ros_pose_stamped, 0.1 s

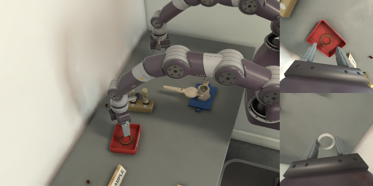R 593 -176 102, 2 -1 -100, 89 45 2, 54. L 592 285 97, 2 0 -100, -69 72 -1, 64. Base. Camera 96 1052 1215, 32 -62 -72, -92 -37 -9
right_pose: {position: {x: 0.5928, y: -0.1755, z: 0.1022}, orientation: {x: 0.525, y: 0.851, z: 0.002, w: 0.011}}
right_gripper: {position: 0.0539}
left_pose: {position: {x: 0.5916, y: 0.2846, z: 0.0968}, orientation: {x: -0.372, y: 0.928, z: -0.002, w: 0.008}}
left_gripper: {position: 0.0641}
base: {forward: 0.0000, left: 0.0000, turn_left: 0.000}

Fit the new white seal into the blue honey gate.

right_pose: {position: {x: 0.5493, y: -0.1546, z: 0.1406}, orientation: {x: 0.577, y: 0.817, z: -0.010, w: 0.016}}
right_gripper: {position: 0.0442}
left_pose: {position: {x: 0.5912, y: 0.2841, z: 0.1475}, orientation: {x: -0.316, y: 0.949, z: -0.002, w: 0.005}}
left_gripper: {position: 0.0481}
base: {forward: -0.0001, left: 0.0000, turn_left: 0.000}
